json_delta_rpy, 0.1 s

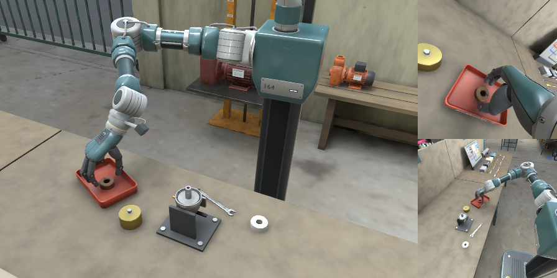R 521 -373 40, 1 1 -100, 85 -53 0, 52, tips 15 13 124, 24 80 125, 6 81 125, -10 40 63, -22 40 57. Camera 1126 169 686, -77 -30 -56, -37 93 1

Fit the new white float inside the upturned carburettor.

{"arm": {"position": {"x": -0.9, "y": 7.0, "z": 21.8}, "rotation": {"roll": 0.0, "pitch": 0.1, "yaw": 0.2}, "ring": {"ring_x": 0.0, "ring_y": -0.1, "ring_z": 1.4}}}
